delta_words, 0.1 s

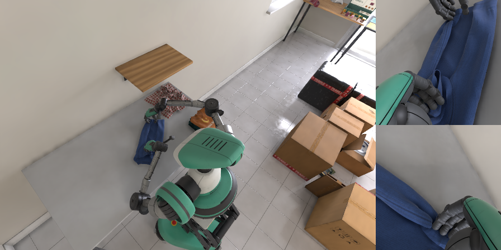R -138 1198 886, 11 99 -2, -99 11 7, 31, tips 15 24 125, 21 70 125, 4 70 125, -13 70 122, -28 72 110. L -96 1189 634, 4 100 -5, 69 -6 -72, 31, tips 15 -24 124, 21 -70 125, 4 -70 125, -13 -70 122, -28 -73 110. Base. Camera 1225, 9 80 59, 99 -11 0

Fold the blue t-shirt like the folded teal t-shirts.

R right 20 up 1 near 3 tipright 2 close 1t500500500i500499500r500500500l500500500 L right 23 near 2 tipnear 1 cw 2 tipright 1 open 1t500501500i500500500m500500500l500500500 B500500500
